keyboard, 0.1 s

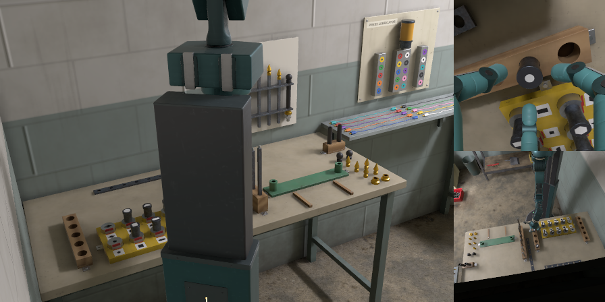R -61 895 1589, 0 100 0, -41 0 -91, 55, tips 0 -36 152, 31 18 152, -31 18 152. Base. Camera 990, -1 42 91, 100 3 0

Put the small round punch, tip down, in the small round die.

> a1 f9 x7 thumb 0 2 0 index -2 -1 0 middle 2 -1 0
